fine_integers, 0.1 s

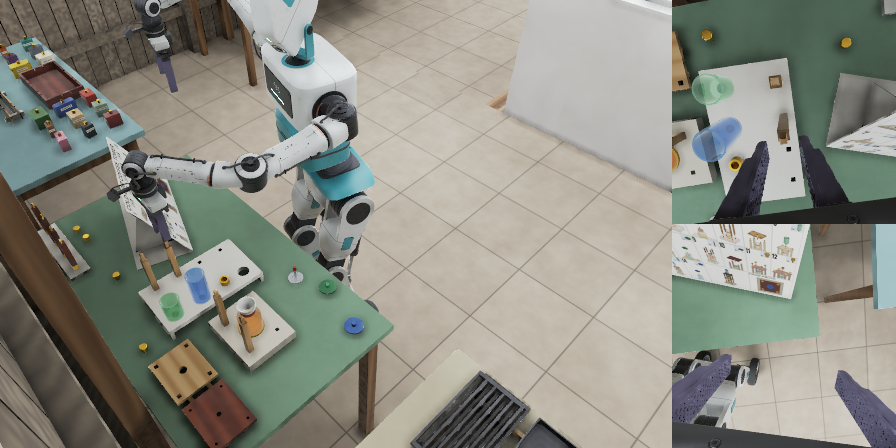R 410 -367 1145, 0 0 -100, 0 -100 0, 128. L 618 161 965, 0 1 -100, 24 -97 -1, 38. Base. Camera 642 1389 2112, -31 -63 -72, -89 46 -3
40963,-36743,114520,31414,-12,5,12800,61801,16084,96509,-31131,-3810,31,3802,0,0,0

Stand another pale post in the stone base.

40983,-36753,114497,31414,-14,0,12800,61797,16089,95905,-31137,-3804,31,3802,10,2,-1
